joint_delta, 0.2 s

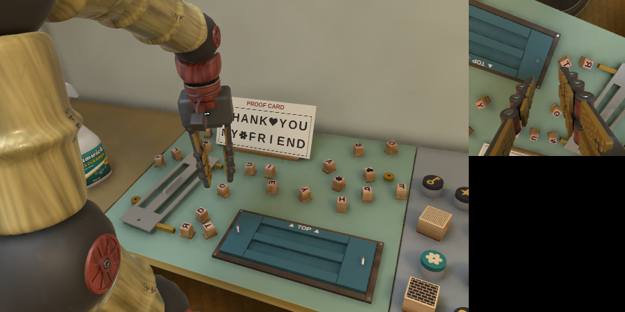R joints 8 -18 21 119 0 58 -11, 382 -48 187, -1 0 -100, -6 100 0, 32. Torso joints 132. Base. Camera -248 -199 675, 81 14 -57, 10 -99 -11

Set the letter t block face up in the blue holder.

R460521543524501411395500 B500500500
